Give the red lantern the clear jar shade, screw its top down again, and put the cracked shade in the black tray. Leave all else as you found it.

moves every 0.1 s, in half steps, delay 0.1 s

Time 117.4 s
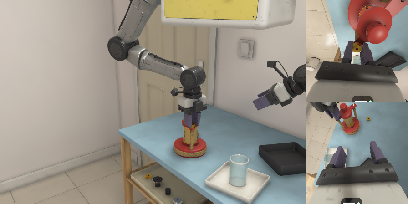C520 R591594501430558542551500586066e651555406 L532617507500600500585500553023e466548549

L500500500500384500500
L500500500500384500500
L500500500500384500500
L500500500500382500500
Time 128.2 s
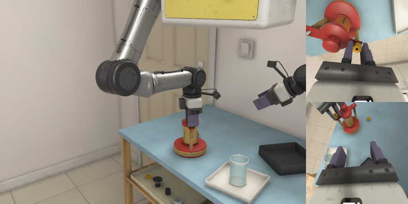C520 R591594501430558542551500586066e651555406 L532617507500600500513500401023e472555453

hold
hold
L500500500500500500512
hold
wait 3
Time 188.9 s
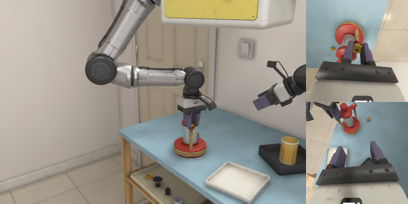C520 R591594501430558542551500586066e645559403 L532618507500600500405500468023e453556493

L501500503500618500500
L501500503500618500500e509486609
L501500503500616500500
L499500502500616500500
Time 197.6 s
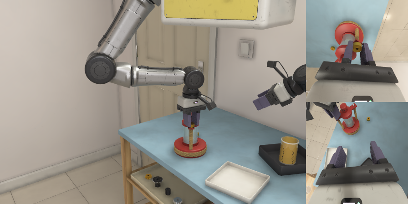C520 R591594501430558542551500586066e645559403 L531617507500600500405500468023e452556495

L500500500498618499500
L500500500500618500500
L500500500500616500500e517486599
L500500500500616500500
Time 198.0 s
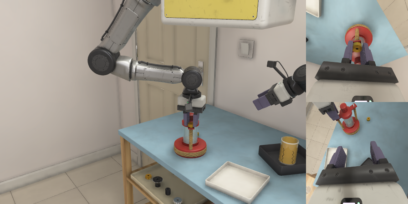C520 R591594501430558542551500586066e645559403 L531617507500600500413500549023e452554517

L500500500500618500500
L500500500500618500500
L500500500500618500500
L500500500500616500500
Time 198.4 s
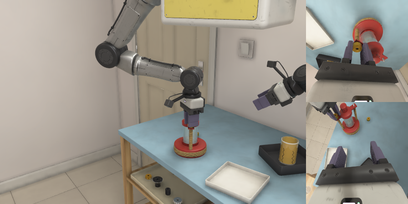C520 R591594501430558542551500586066e645559403 L531617507500600500478500598023e457551534

L499500502500616500500
L499500502500616500500
L499500502500618500500
L500500500500618500500
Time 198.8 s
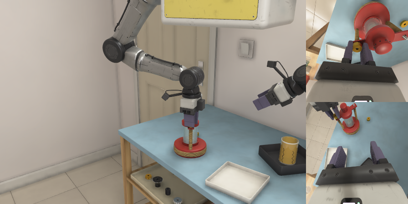C520 R591594501430558542551500586066e645559403 L531617507500600500557500582023e463548545

L502500501500616500500
L501500503500616500500
L501500503500616500500e541486546
L501500503500616500500
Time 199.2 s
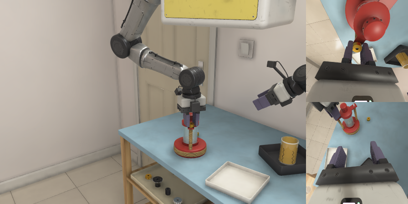C520 R591594501430558542551500586066e645559403 L531617507500600500599500512023e470546554

L502500501500616500500
L502500501500616500500
L502500501500618500500
L502500501500618500500
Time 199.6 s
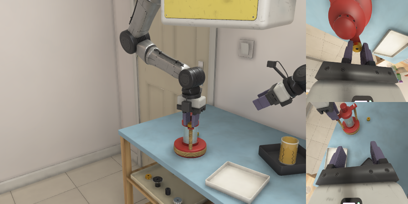C520 R591594501430558542551500586066e645559403 L531617507500600500576500435023e478543562

L502500501500616500500
L502500501500616500500
L502500501500616500500
L502500501500610500500
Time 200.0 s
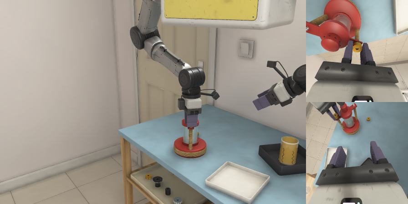C520 R591594501430558542551500586066e645559403 L531617507500600500503500400023e488540569

L502500501500578500500
L502500501500542500500
hold
hold
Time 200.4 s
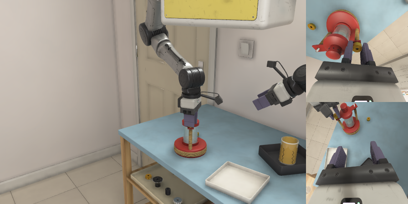C520 R591594501430557542551500586066e645559403 L531618507500600500457500410023e497537573

hold
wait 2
L503500497498510499500
L503500497498518499500
L503500497500518500500
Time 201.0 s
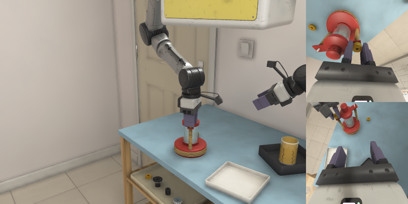C520 R591594502430557542551500586066e645559403 L531618507500600500455500411023e498537573

L503500497500510500500
hold
hold
hold
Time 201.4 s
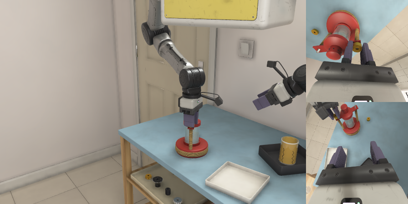C520 R591594502430557542551500586066e645559403 L531618507499600500448500415023e500536573

hold
hold
L501500498500502500512
hold
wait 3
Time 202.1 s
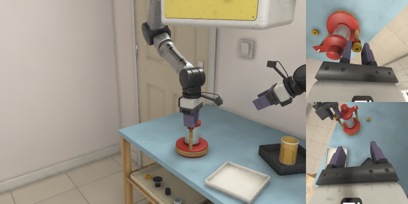C520 R591594501430558542551500586066e645559403 L531618507500600500447500415033e500536573

hold
L500492500
L500480500
L499466502
L499458502
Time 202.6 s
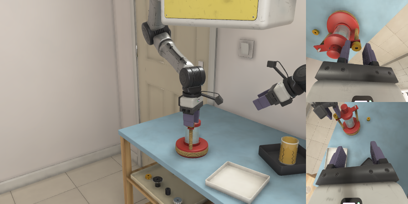C520 R591594501430558542551500586066e645559403 L531616507500600500447500415035e500536574

L502464501501474498500
L502480501501430498500
L498494499500398500500
L498498499500386500500
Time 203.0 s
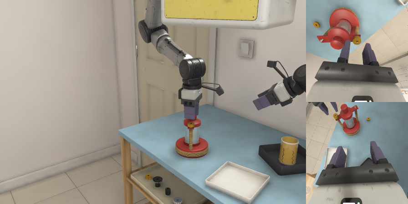C520 R591594502430557542551500586066e645559403 L532609507500600500467500406035e495534574

L500498500500384500500
L500498500500382500500
L500498500500384500500
L500496500500384500500
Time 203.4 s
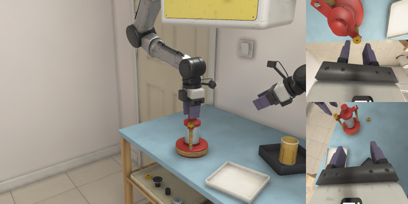C520 R591594501430557542551500586066e645559403 L531608507500600500547500412035e483538568

L500496500501384498500
L500498500501384498500
L498498499500384500500e466512469
L500496500500384500500
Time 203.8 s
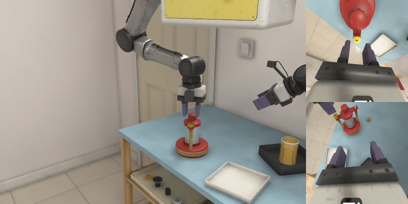C520 R591594501430557542551500586066e645559403 L531608507500600500597500475035e473541561

L502496501500384500500
L501498498500384500500
L501498498500382500500
L500496500500382500500
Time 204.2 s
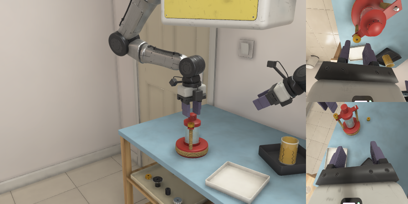C520 R591594501430557542551500586066e645559403 L531607507500600500583500555035e467544554

L500496500500384500500
L500498500500384500500
L500498500500384500500e473512455
L500498500500384500500
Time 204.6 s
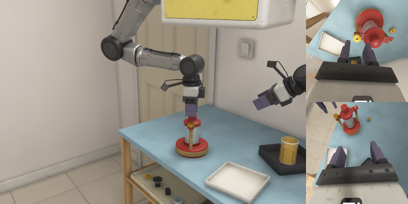C520 R591594501430557542551500586066e645559403 L531606507500600500515500599035e460547545

L500496500500384500500
L499496497500384500500
L500496500500384500500
L500498500500384500500e479514427
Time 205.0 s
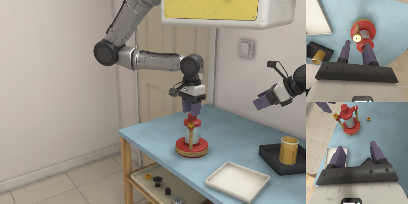C520 R591594501430557542551500586066e645559403 L531606507500600500437500577035e455549533

L500498500500384500500
L500496500502384501500
L500496500502384501500e490516401
L501498498500384500500
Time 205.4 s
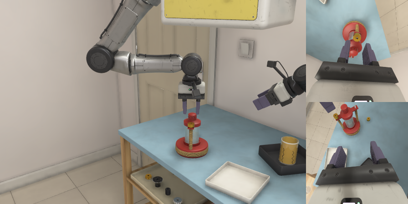C520 R591594502430557542551500586066e645559403 L531605507500600500400500505035e450553516

L500498500500384500500
L500496500500384500500e514510378
L504496514500406500500
L510498537502448501500
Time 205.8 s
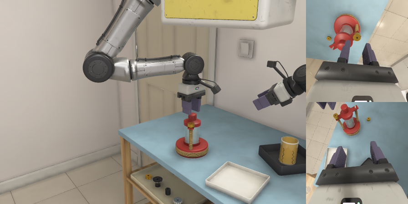C520 R591594501430558542551500586066e645559403 L531604507500600499429500430035e451555493

L516500565502480501500e528522522
L521500586502490501500e532526549
L524500597500490500500e538528555
L525500600500488500500e542528555
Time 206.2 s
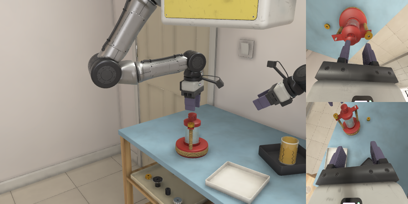C520 R591594501430558542551500586066e645559403 L534604518500600500450500414035e457559493

L525500600500488500500e544526555
L525502600500488500500e546524556
L526514598500484500500e546520550
L524532591500478500500e548518540
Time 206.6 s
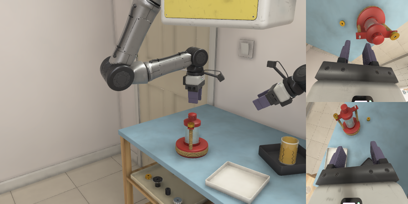C520 R591594501430557542551500586066e645559403 L539604539500600500457500409035e466565504

L516556569500474500500e542518519
L510580539502470501500e536518493
L503594516502470501500e531516477
L501598503503474499500e528512474
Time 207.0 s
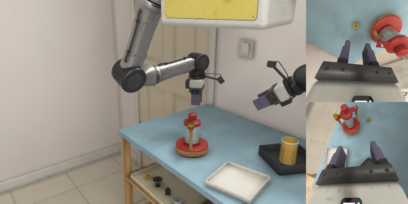C520 R591594502430557542551500586066e645559403 L543615554500600499474499403035e475569509

L500592500503482499500e524510479
L499578497e519506488
L499554497500498500500e512504496
hold
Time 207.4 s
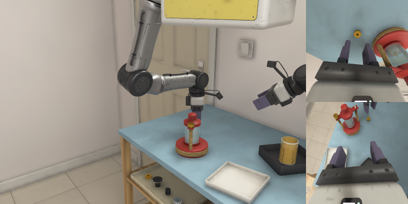C520 R591594501430558542551500586066e645559403 L543634554500600500488500401035e481571505

L501506498
hold
hold
L500522500
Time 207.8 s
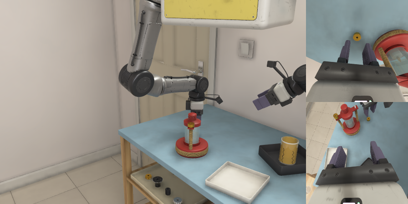C520 R591594501430558542551500586066e645559403 L543637554500600500488500401035e481571505

L500544500
L501554498
L500548500
L500540500
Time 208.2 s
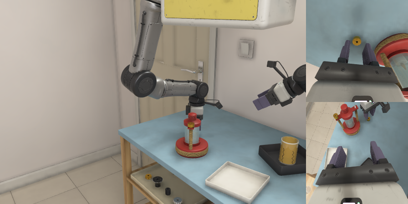C520 R591594501430558542551500586066e645559403 L543644554500600500488500401035e484572505

L500530500
L500516500
hold
hold
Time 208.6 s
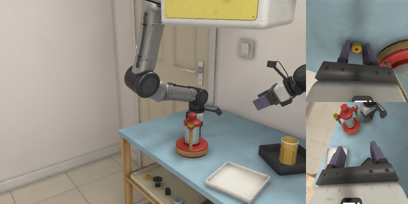C520 R591594501430558542551500586066e645559403 L543651554500600500488500401035e486572505

hold
L500500500500500500492
hold
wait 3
L500500500500500500492
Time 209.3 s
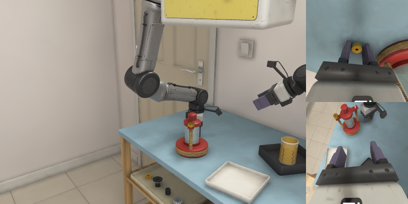C520 R591594501430558542551500586066e645559403 L543651554500600500488500401028e486572505

hold
L500500500500500500492
L500484500
L500458500500500500492e479494499
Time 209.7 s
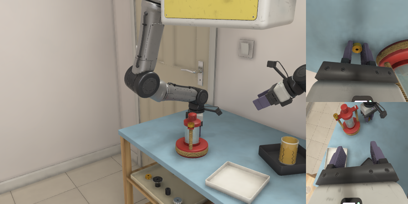C520 R591594501430558542551500586066e645559403 L543651554500600500488500401025e486572505

L498430499e471492498
L498410499e469490498
L500398500500496500500e474492495
L500394500500488500500e483496494
